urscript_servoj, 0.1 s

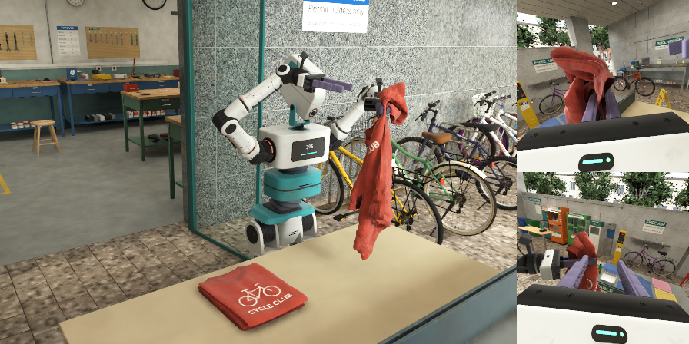R joints 148 50 -87 100 -94 63 44, 498 -165 1547, 93 34 -13, 34 -94 0, 70. L joints 147 16 -126 81 -29 0 -6, 620 -80 1476, 70 -72 0, -72 -70 0, 11. Torso joints 388. Base. Camera 1660 -1396 1741, -77 56 -30, 58 81 2
servoj([2.5822, 0.8807, -1.5102, 1.7454, -1.6440, 1.0966, 0.7595]) # right
rq_move(116) # right
servoj([2.5687, 0.2827, -2.2031, 1.4055, -0.4984, 0.0054, -0.1127]) # left
rq_move(234) # left
set_torso([0.388])
set_base([0.000, 0.000, 0.0000])

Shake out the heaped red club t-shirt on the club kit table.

servoj([2.5378, 1.0052, -1.5447, 1.9028, -1.6810, 1.0064, 0.7904]) # right
servoj([2.6986, 0.1406, -2.4409, 1.4029, -0.3750, -0.0920, -0.0067]) # left
rq_move(244) # left
set_base([0.000, 0.000, -0.0001])
